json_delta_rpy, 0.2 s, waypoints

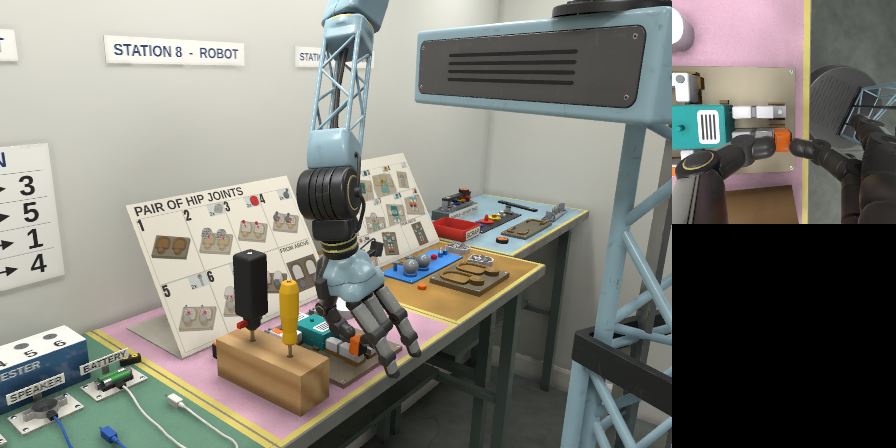R 384 184 56, 3 -23 -97, -93 -36 6, 15, tips 0 -22 157, 30 95 176, 0 17 160, -30 94 176. Camera -384 599 510, 87 -42 -27, -43 -90 1

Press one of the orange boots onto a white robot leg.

{"arm": {"position": {"x": 0.0, "y": 0.1, "z": -3.1}, "rotation": {"roll": -0.1, "pitch": 0.4, "yaw": 0.5}, "grip": 0.00, "thumb": {"thumb_x": 0.0, "thumb_y": 9.0, "thumb_z": -4.5}, "index": {"index_x": 0.0, "index_y": -0.2, "index_z": 0.1}, "middle": {"middle_x": 0.0, "middle_y": -16.1, "middle_z": -8.9}, "ring": {"ring_x": 0.0, "ring_y": -0.1, "ring_z": 0.1}}}
